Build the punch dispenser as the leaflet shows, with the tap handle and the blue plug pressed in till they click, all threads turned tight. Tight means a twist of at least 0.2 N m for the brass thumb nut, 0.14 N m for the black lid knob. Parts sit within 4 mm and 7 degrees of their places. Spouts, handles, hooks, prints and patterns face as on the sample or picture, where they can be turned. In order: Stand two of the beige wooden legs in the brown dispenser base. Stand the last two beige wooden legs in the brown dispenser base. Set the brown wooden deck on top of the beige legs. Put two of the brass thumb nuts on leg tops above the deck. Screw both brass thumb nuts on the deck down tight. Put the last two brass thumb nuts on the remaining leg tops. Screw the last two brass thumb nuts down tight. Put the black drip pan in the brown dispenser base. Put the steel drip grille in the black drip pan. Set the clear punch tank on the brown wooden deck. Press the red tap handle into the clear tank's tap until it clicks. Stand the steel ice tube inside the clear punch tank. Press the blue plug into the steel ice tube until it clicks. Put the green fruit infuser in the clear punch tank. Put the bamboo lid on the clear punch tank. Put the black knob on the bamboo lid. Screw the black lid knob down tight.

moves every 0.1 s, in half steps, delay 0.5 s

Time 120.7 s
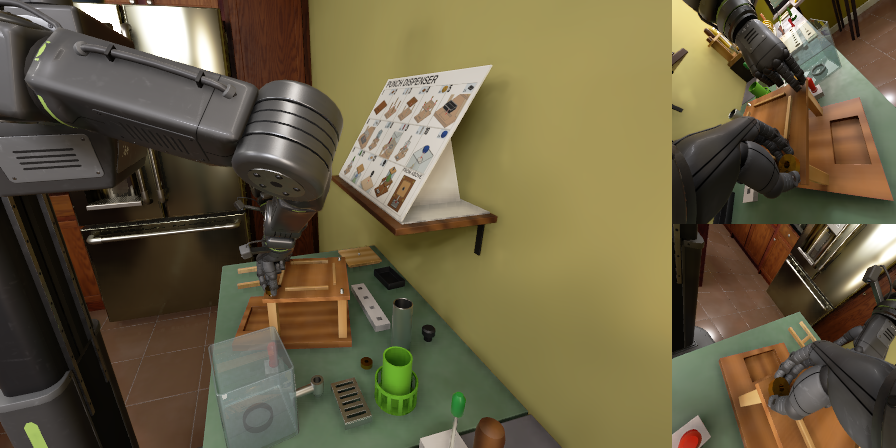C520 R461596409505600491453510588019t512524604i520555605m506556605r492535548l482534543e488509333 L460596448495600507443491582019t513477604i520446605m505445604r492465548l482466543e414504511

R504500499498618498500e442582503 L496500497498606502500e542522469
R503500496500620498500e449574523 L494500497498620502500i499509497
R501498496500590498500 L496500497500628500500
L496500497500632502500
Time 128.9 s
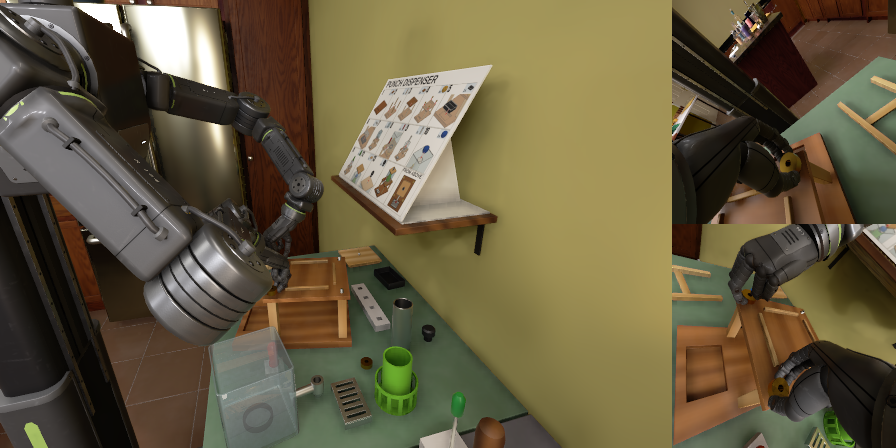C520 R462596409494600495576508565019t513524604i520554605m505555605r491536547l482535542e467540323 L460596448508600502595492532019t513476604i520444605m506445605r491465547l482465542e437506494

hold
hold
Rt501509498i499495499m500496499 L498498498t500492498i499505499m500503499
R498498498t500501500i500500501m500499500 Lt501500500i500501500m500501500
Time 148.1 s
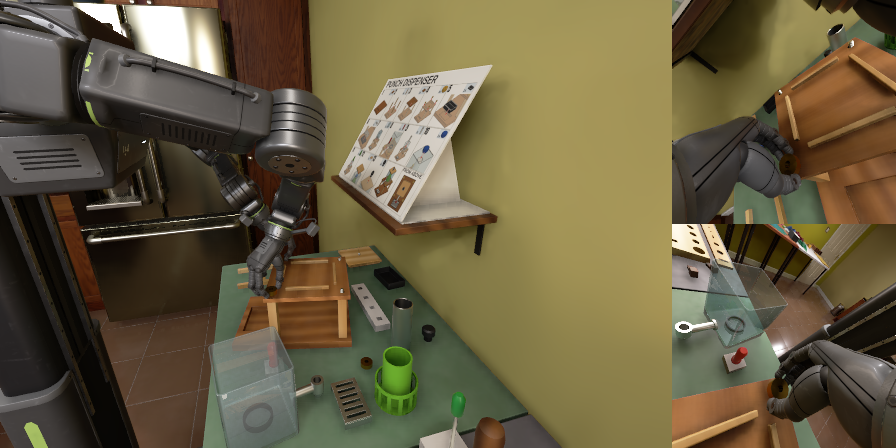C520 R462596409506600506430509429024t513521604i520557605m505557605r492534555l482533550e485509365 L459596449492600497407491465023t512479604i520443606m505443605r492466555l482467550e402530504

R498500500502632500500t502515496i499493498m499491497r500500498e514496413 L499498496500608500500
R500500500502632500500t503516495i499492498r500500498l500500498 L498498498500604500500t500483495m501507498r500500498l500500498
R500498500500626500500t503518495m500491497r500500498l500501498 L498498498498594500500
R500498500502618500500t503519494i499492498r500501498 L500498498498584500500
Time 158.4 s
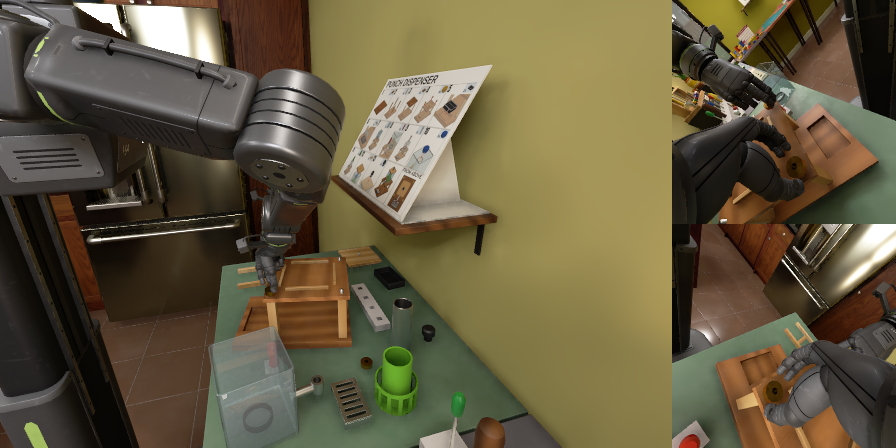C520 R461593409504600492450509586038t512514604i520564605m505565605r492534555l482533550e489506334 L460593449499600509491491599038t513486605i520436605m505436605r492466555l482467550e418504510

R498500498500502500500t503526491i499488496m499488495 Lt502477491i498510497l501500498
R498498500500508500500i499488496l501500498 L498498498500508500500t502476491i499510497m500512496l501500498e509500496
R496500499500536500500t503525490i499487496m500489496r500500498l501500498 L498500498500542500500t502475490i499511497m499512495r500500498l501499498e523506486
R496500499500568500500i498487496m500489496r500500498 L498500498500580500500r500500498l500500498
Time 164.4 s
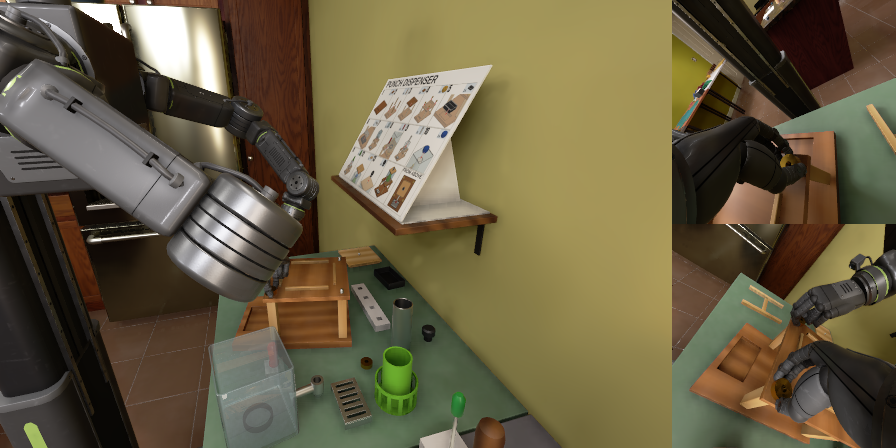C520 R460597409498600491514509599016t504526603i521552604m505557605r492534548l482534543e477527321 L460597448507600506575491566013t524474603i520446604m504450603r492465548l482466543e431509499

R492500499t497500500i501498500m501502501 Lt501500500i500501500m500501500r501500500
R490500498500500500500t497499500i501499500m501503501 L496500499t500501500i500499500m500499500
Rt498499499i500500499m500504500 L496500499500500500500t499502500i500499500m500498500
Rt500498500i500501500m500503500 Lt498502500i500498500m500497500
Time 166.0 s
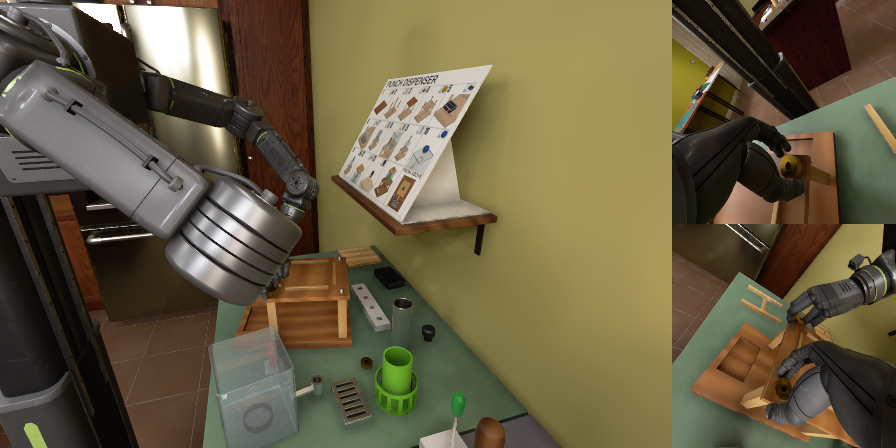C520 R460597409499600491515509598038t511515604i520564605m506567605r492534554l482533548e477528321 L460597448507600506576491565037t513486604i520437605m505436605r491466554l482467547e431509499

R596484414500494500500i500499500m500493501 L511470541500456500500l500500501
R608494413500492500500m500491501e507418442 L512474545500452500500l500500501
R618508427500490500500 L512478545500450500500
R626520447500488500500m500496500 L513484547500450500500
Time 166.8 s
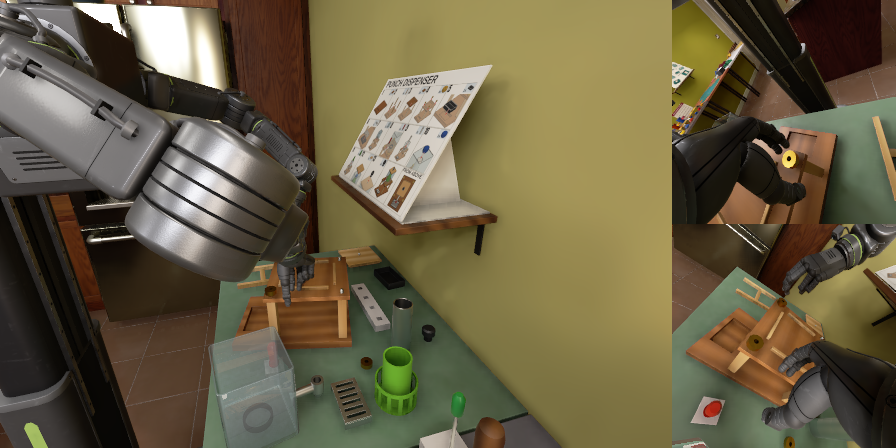C520 R478591394499600491510509599049t513509604i520570605m505572606r492534556l482533550e478515308 L462587456505600507555491583047t513490604i520431605m505430605r491466555l482467549e425503506

R576612508500490498500 L514554535500450498500
R550624505 L512568533500450500500
R522616502 L512578531500450500500
R506596501 L514586531502450500500
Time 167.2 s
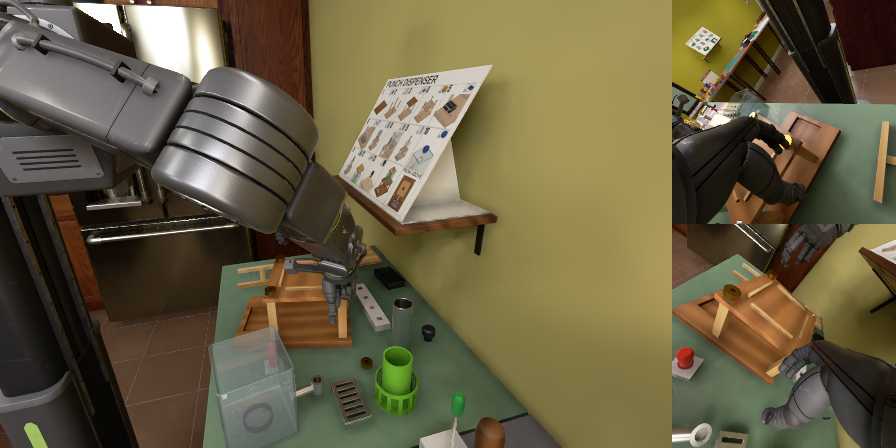C520 R500597389499600491502509600048t513509604i520569605m505569605r492534556l482533550e482507311 L464587464502600508529491595047t513491604i520431605m505430605r491466555l482467550e418501510

R496562499 L515588529502450498500e506550481
R494532499500498500500 L515590529500450498500e506552477
R494512499 L515590529500450498500
L513588529500452498500
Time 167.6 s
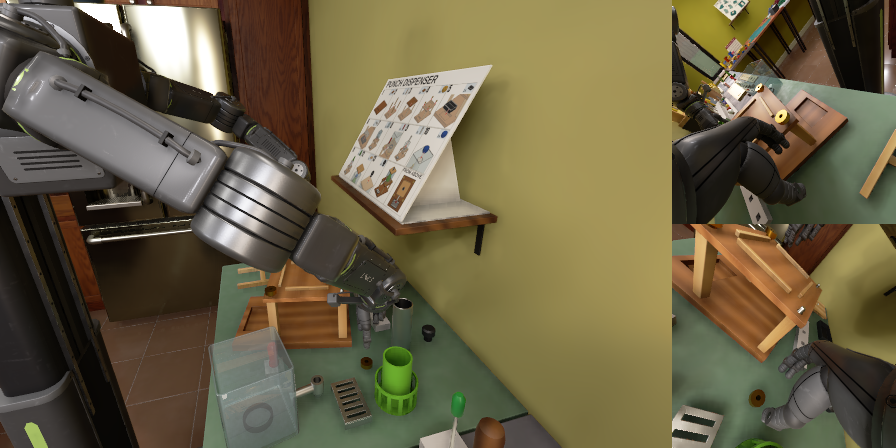C520 R514615390500600491497509600048t513509604i520569605m505569605r492534556l482533550e481522324 L467597470500600508500492600047t513491604i520431605m505430605r491466555l482467550e415506511

L512576525502458498500
L509560518502466498500
L504536509
L502516502500490498500
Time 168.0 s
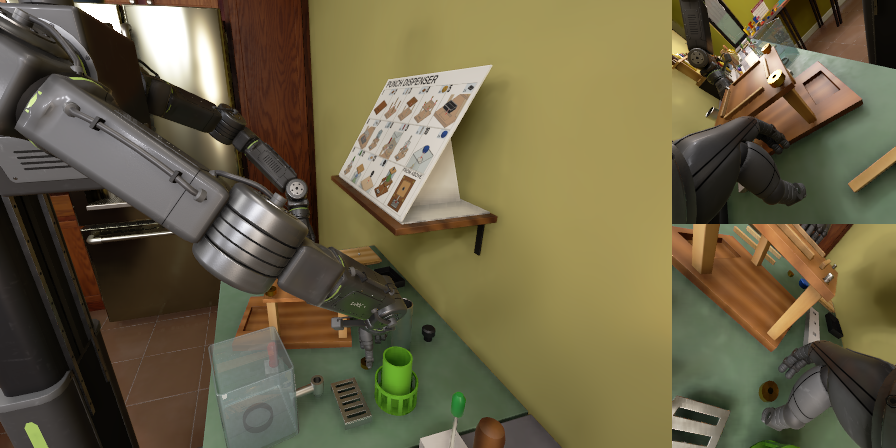C520 R514625390500600491497509600048t513509604i520569605m505569605r492534556l482533550e477532331 L470612475497600508471491595048t513491604i520431605m505430605r491466555l482467550e415514508

L500504500
hold
hold
hold
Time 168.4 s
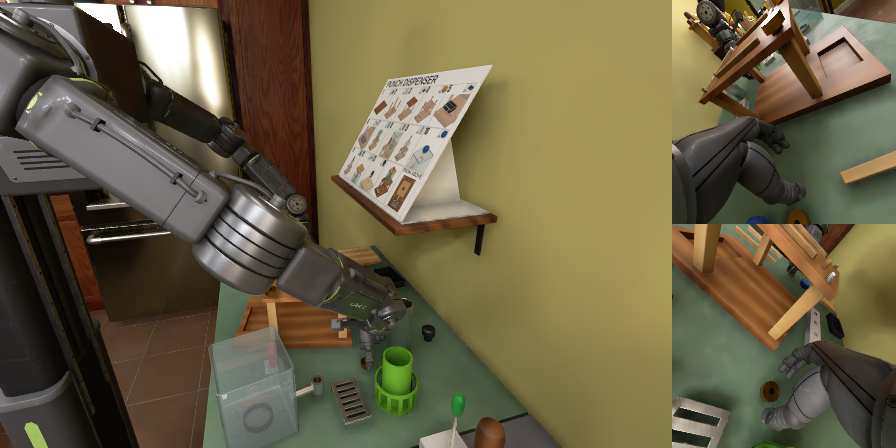C520 R514626390500600491496509600048t513509604i520569605m505569605r492534556l482533550e476532332 L472624479495600508450491586048t513491604i520431605m505430605r491466555l482467550e415523504

hold
hold
L498496498
hold
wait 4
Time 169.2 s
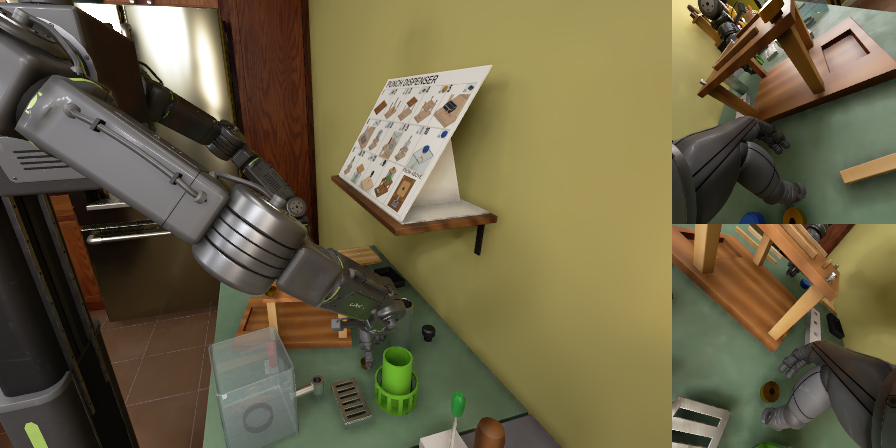C520 R514626390500600491496509600048t513509604i520569605m505569605r492534556l482533550e476532332 L472625480496600508447491585048t513491604i520431605m505430605r491466555l482467550e415525503

hold
L501496516500492500500
L503492535500482500500
L504494556500472500500
L504498564500464500500
L501502559500466500500
L499502547500472500500
L499502528500482500500
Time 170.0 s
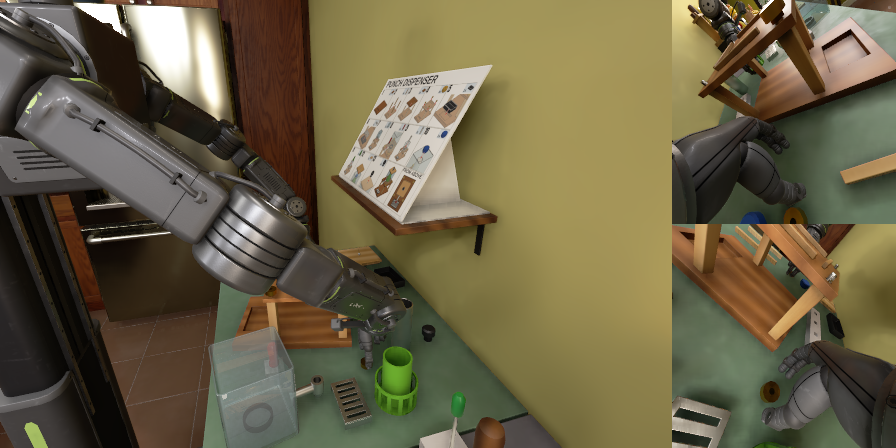C520 R514626390500600491496509600048t513509604i520569605m505569605r492534556l482533550e476532332 L472625480496600508447491584048t513491604i520431605m505430605r491466555l482467550e414525503

hold
hold
hold
hold
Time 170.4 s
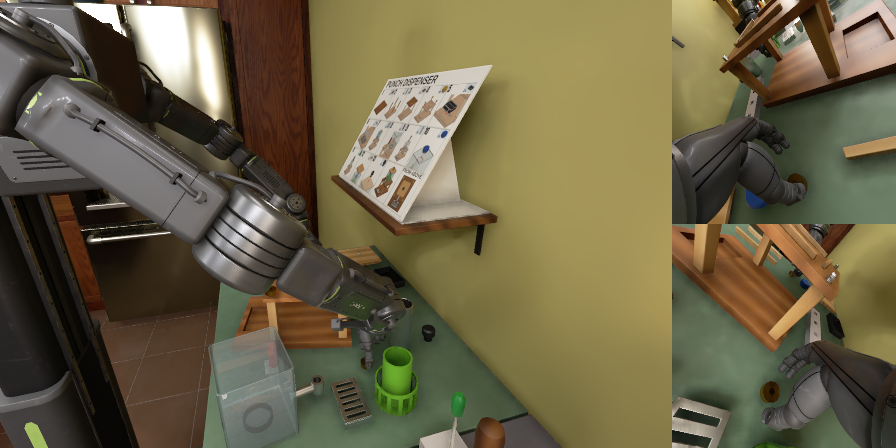C520 R514626390500600491496509600048t513509604i520569605m505569605r492534556l482533550e476532332 L473625490494600506433491573048t513491604i520431605m505430605r491466555l482467550e412525504

hold
hold
hold
R496518497t500505500i500495500m500495500 L498518498t500495500i500505500m500505500e515514485
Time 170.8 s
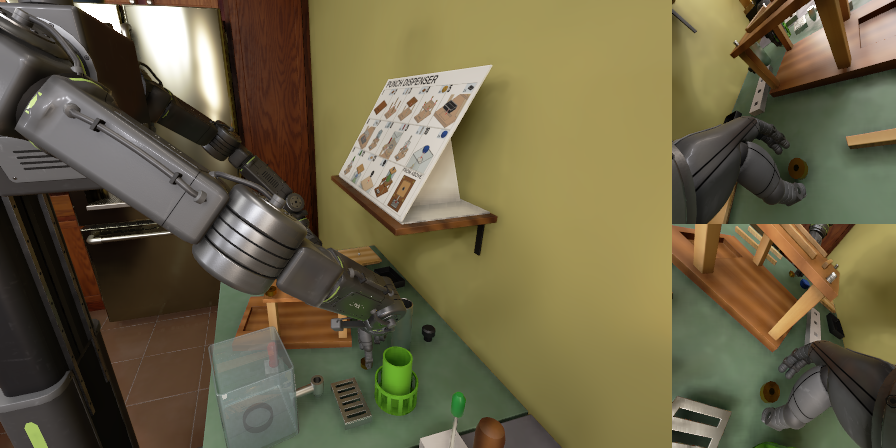C520 R514626390500600491496509600048t513509604i520569605m505569605r492534556l482533550e476532332 L473625494494600506427491568048t513491604i520431605m505430605r491466555l482467550e411525504

R496534497 L498536498e517530473
R496532497t500505500i500495500m500495500 L498536498502500500500t500495500i500505500
R496518497502500498500t500504500i500495500m500495500 Lt500496500i500505500m500504500
Rt500504500i500495500m500495500 Lt500496500i500505500m500504500
Rt500504500i500495500m500495500 Lt500496500i500505500m500504500
Rt500504500i500495500m500494500 Lt500496500i500505500m500504500
R498498500t500504500i500495500m500495500 Lt500496500i500505500m500504500
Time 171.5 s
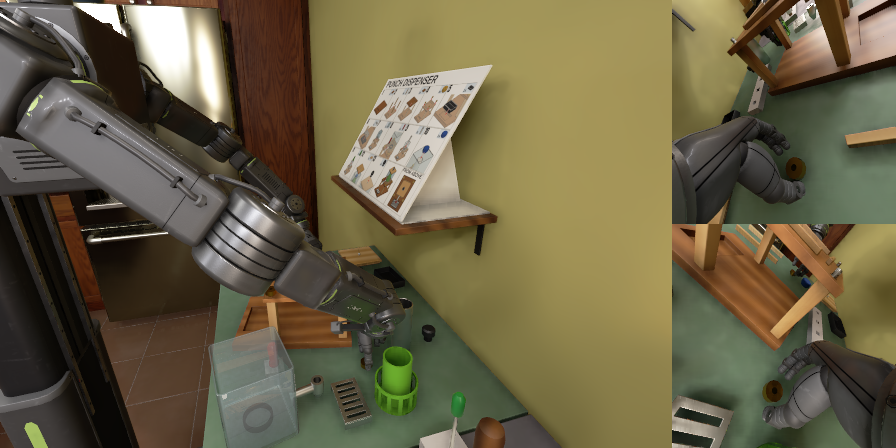C520 R514628390500600491496509600041t513512604i520566605m505566606r492534556l482533550e475534334 L473628493493600506427491568041t513488604i520434605m505434605r491466555l482467550e412527502

Rt500504500i500495500m500494500 Lt500496500i500505500m500504500
Rt500504500i500495500m500494500 Lt500496500i500505500m500504500
Rt500504500i500495500m500494500 Lt500498500i500505500m500504500
Rt500499500i500494500m500500499 Lt500501500i500499500m500504500
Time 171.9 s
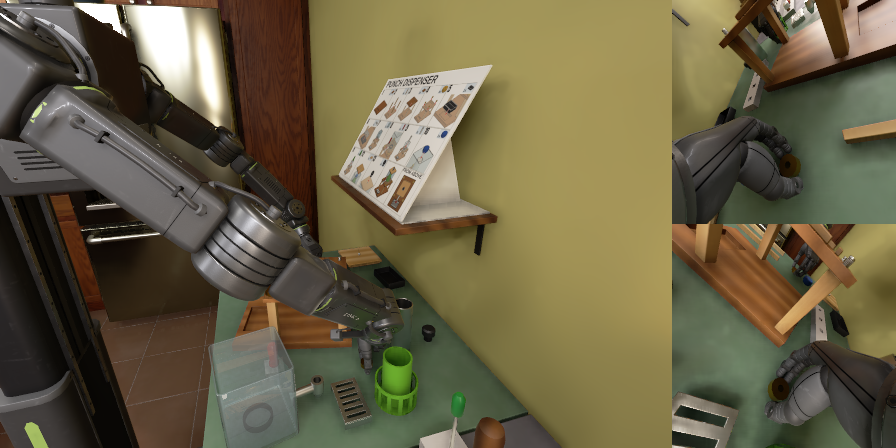C520 R514631390500600492496508600031t513516604i520560605m505560605r492534556l482533550e474536335 L473631493493600506427491568032t513483604i520440605m505438605r491466555l482467550e413529501

Rt500502500i500499500m500498499 Li500499500m500504501
Rt500509498i499498499m500495498r500500499 Lt500497499i500502499m500499500
Rt501516496i499496498m500493497r500500497l501500498 Lt500490498i499506499m500501499
Rt501513497m500494498 Lt501486497i499508498m500503498r500500497l500500498
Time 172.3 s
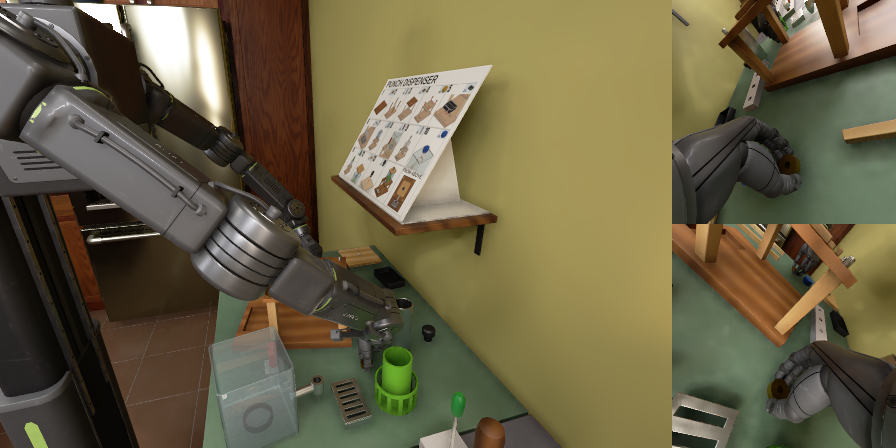C520 R514631390501600492496508600022t513520604i520555606m505554606r492534556l482533550e474536335 L473631493493600506427491568023t513480605i520445605m505443605r491466555l482467550e413529501

Rt501513497i500495498m500493497 Lm500505498l501500498
Ri499494498r500500498l501501498
R498486500r500500498 L498486498t502490498r500500498l501499498
R498462500t501513497m499492497r500500498l501500498 L498464498r500500498
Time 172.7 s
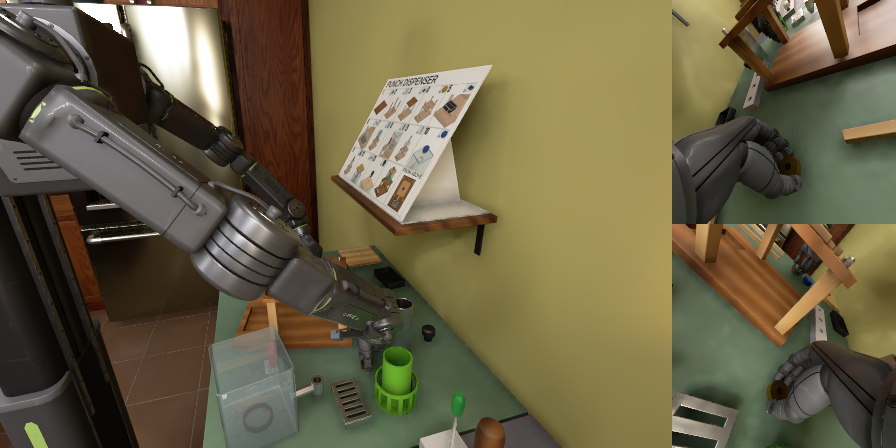C520 R514631390501600492496508600021t513519605i520553606m505553606r492534556l482533550e474536335 L473631493493600506427491568023t513481605i520445606m505446606r491466555l482467550e413529501

R496430499r500500498l500500498e531446453 L501434496500498500500r500500498l500500498
R494400501t501514497r500500498e541422443 L503402493500496500500
R487380506t501515496i499494498m500492497r500500498l500500498 L509382485500492500500t501489497r500500498l500500498
R480370510t501517496i499493498m500491497r500501498 L512374478500486500500t501487497i499507498m500506498r500500498
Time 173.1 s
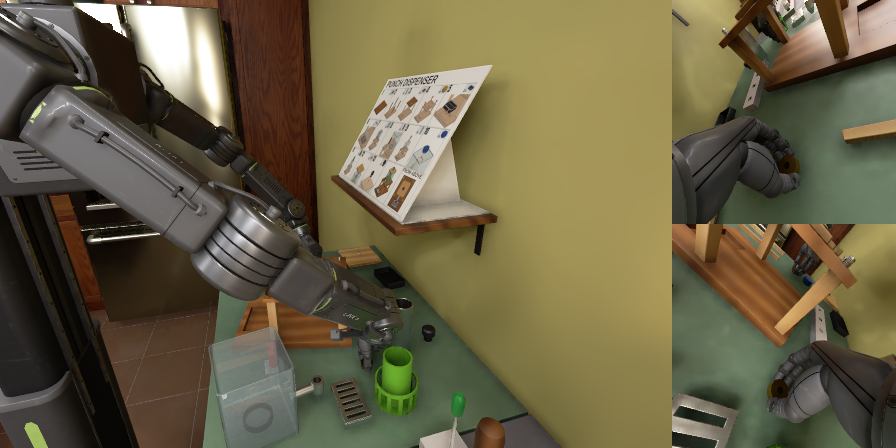C520 R514631390501600492496508600019t513521604i520552605m506553605r492534553l482533548e474536335 L473631493493600506427491568020t512478604i520447605m505445605r492467553l482467548e413529501

R472368519l500501499 L520374467500480500500t502486496i499508497r500499498l500499498
R464372528m500491496r500501498l500501499e530406473 L531378457498472500500t502485496m499507497r500499498e530386514
R462390542t501516496 L536394450498468500500e549390497
R459418553 L536416448498466502500i498508498r500499499l500499499e560402483
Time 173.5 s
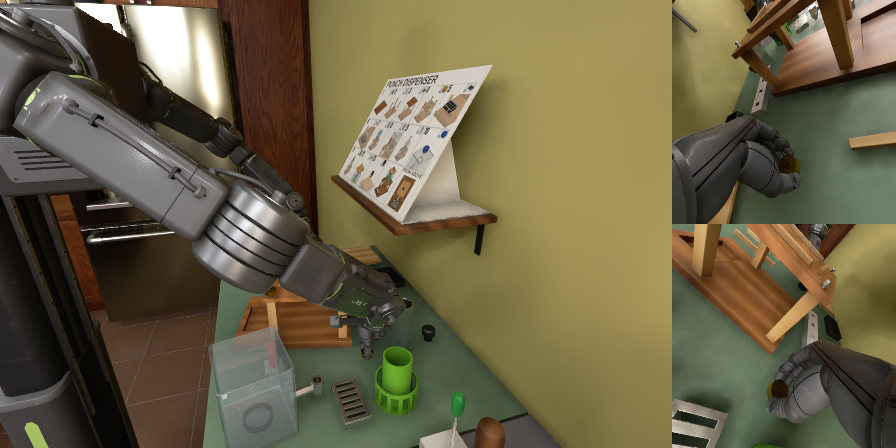C520 R514621391501600492496508600019t513521604i520552605m505552605r492534550l482533545e478529329 L474622493493600507426491567020t513478604i520447605m505445605r492467551l482466546e411521506

R459442565 L533436445498468502500e542438484
R463466568 L537450436498466502500e511496494
R467484567 L542458427500460500500e496538499
R474496552 L548470418500456498500r500499499e510554490
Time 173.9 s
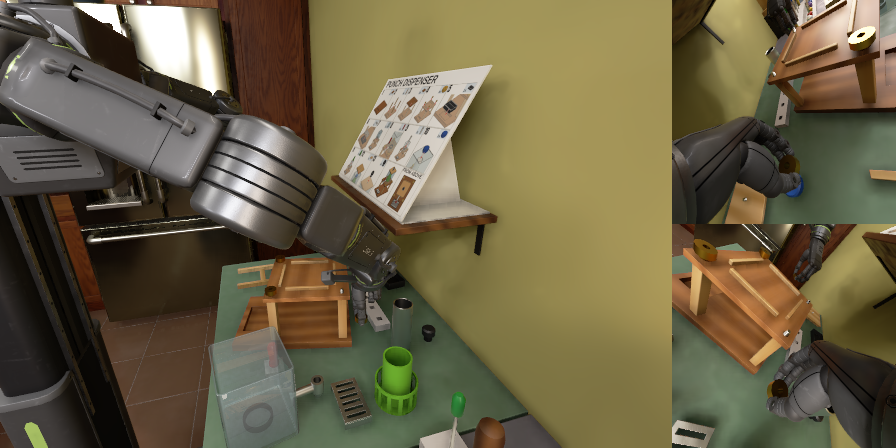C520 R510600394501600492497508600019t513521605i520552605m505553606r492535548l482534544e484513320 L478601489493600506420491559019t512478604i520447605m506445605r492466548l482466544e413502512

L553480412501452496500e535554474
L557494405500452498500
L556506397500454498500
R498498498 L549512405500458498500
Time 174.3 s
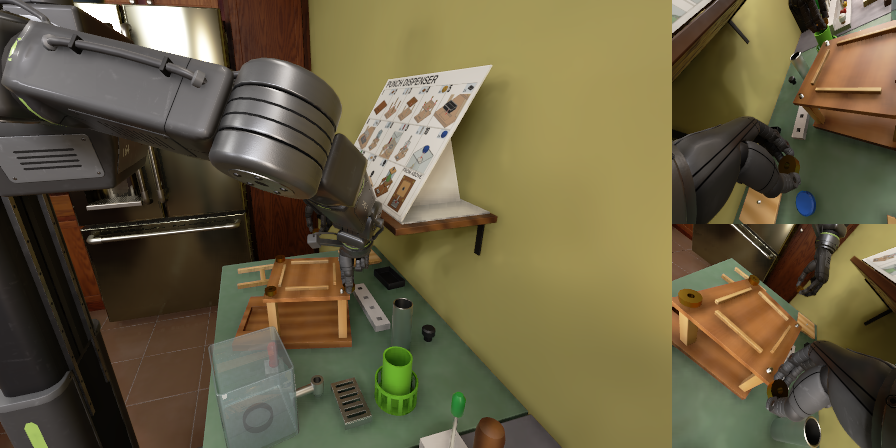C520 R504589404501600492496508600019t513521605i520552605m505553606r492535547l482534543e487504324 L484590479491600504411490544019t512478604i520447605m505446605r492465548l482465543e419491511

L538514420498466498500
L523510445498476498500
hold
hold
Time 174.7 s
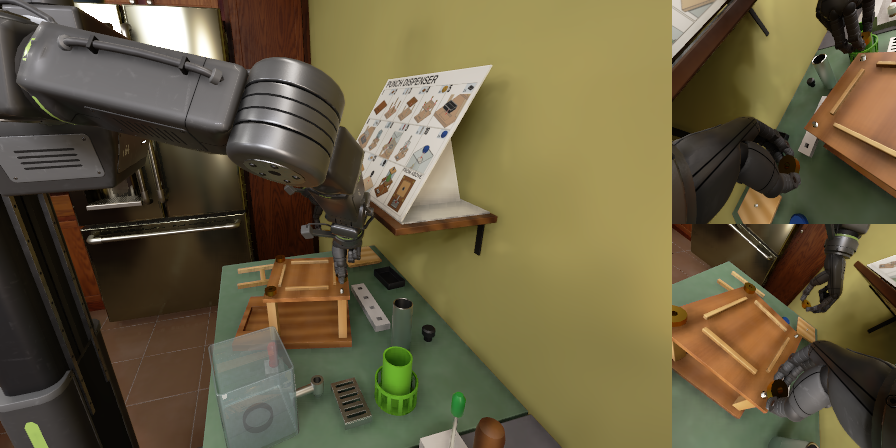C520 R501589411501600491496509600019t513521605i520552605m505553606r492535547l482534543e489504330 L492586466490600502402490519019t512478604i520447605m505446605r492464547l482465543e423499507

hold
hold
hold
hold
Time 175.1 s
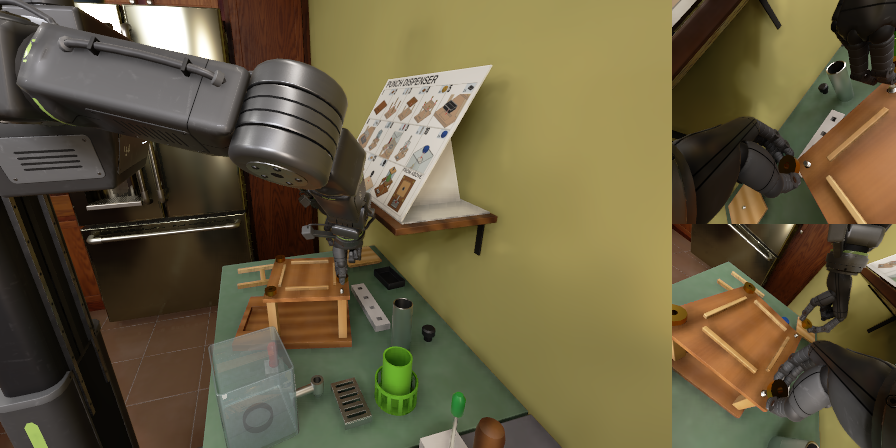C520 R501589410500600492496508600019t513521605i520552605m505553606r492535547l482534543e489504330 L500588452490600500400490499019t512478604i520447605m505446605r492464547l482465543e432507499

L498498500
L498500502
hold
hold
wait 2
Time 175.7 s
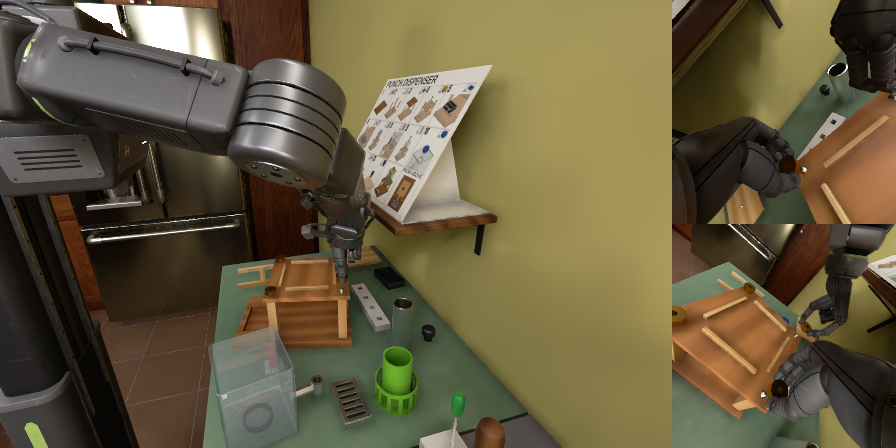C520 R501589411501600492496508600019t513521605i520552605m505553606r492535547l482534543e489504330 L500589450491600499400491497019t512478604i520447605m505446605r492464547l482465543e433508498

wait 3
R496508501500502500500 L498508498498500498500
R496518501 L499518496497500495500
R496526501t500516495i499494498r500501499l500501499 L497524495495500495500
R496528501 L497526495
R498526500 L498522498
R496522499 L498520498
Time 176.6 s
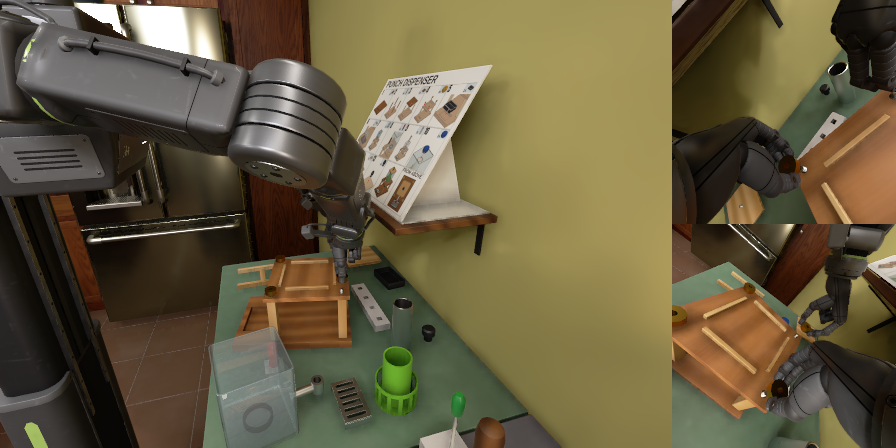C520 R501589411501600492496508600019t513521605i520552605m505553606r492535547l482534543e489504330 L500589451491600499400491497019t512478604i520447605m505446605r492464547l482465543e433508498

R496514499500500498500 L498512498
hold
hold
L498500500
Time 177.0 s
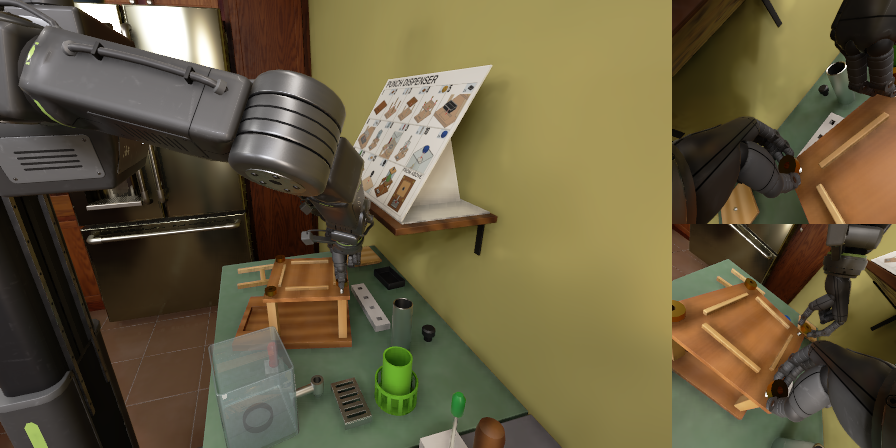C520 R501593411500600492497508600019t513521605i520552605m505553606r492535547l482535542e488506331 L500592450493600497400493497019t512478604i520447605m505446605r492464547l482465543e432511498

hold
hold
R498498500
hold
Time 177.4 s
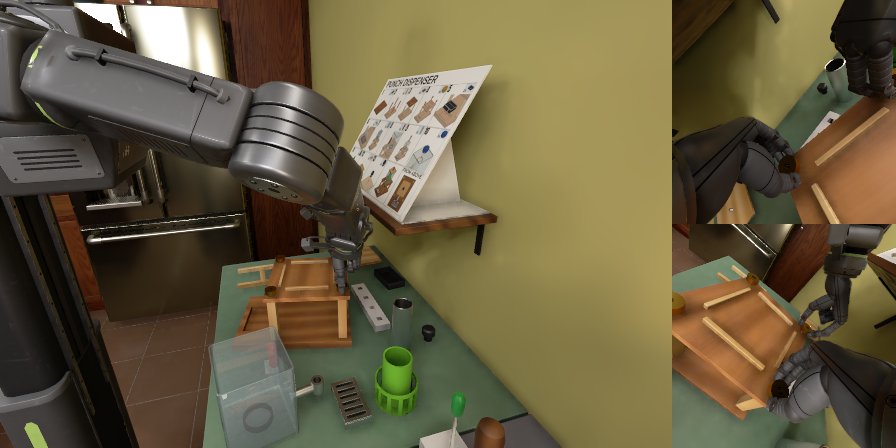C520 R501595411501600492497508600019t513521604i520552605m505552605r492536547l482535542e488508332 L500595450493600497400493497019t512478604i520447605m505446605r492464547l482465543e432513497

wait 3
Lt501486496i499509497m500506498
hold
hold
R498500498500524500500t501519495m499490496 L498500498500530500500t501483496i498510497m500507498
R496502497500546500500t501521494i499493498m499489495 L498500498502558500500t502482494i498510496m500508497
R496502497500562500500 L498498498504572501500t502481494i498511496
R496502499500566500500m500488495 L498498498504568501500e533448488
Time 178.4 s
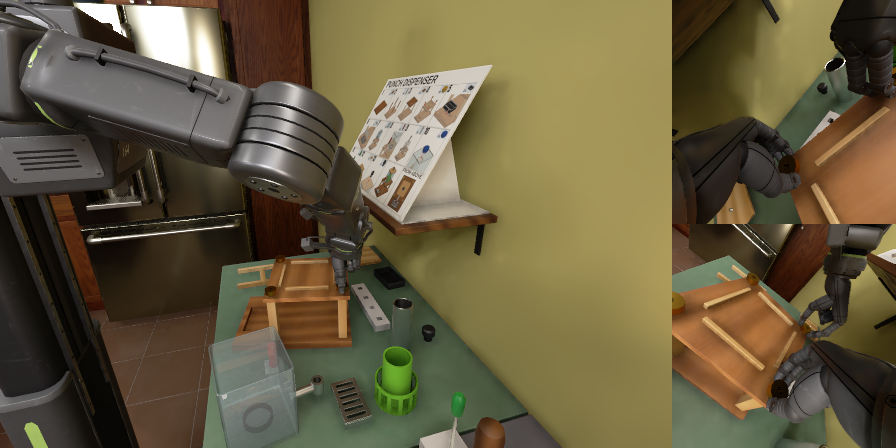C520 R501595411501600492497508600019t513521604i520552605m505552605r492536547l482535542e488508332 L500595450493600497400493497019t512478604i520447605m505446605r492464547l482465543e432513497

R500502498500570500500 L498498498504560501500
R500500498500574500500 L498498500504554501500e532458482
R500500498500586500500 L498498500502550500500e523476484
R498500498500598500500 L498496500502546500500e510494492
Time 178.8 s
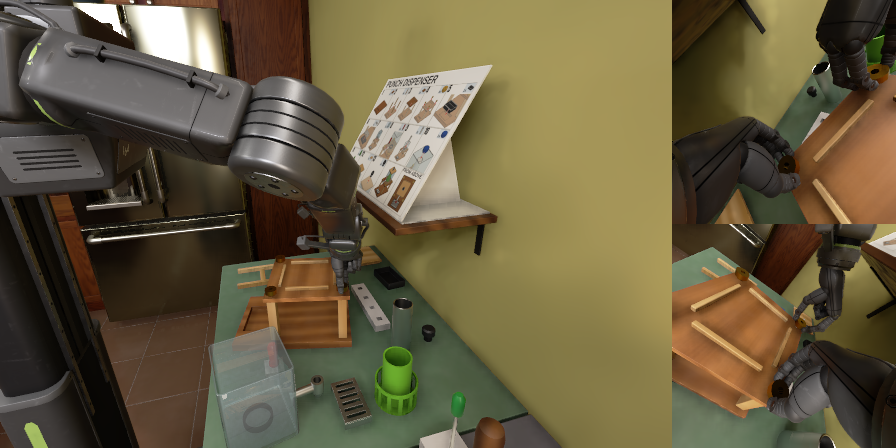C520 R501595411500600491512508599018t513521604i520552605m505552605r492536547l482535542e488507332 L500595450492600499402493516019t512478604i520448605m505446605r492464547l482465543e433511497

R498500498500614498500 L498496498502532498500
R498500498500620498500
R496500497500592498500t504521493
L496498497500502500500
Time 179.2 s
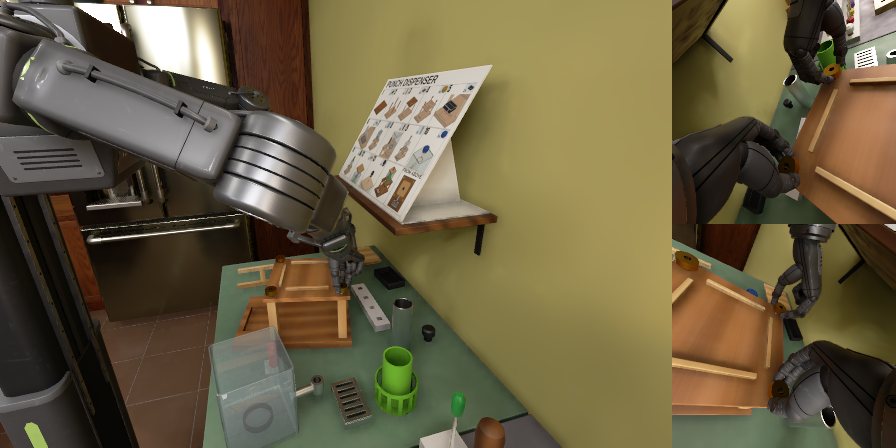C520 R501595411496600492550509586018t512521604i520551605m506553605r492536547l482535542e485514328 L500595450492600504413491549019t512478604i520448605m505446605r492464547l482465543e437503495

hold
hold
hold
hold
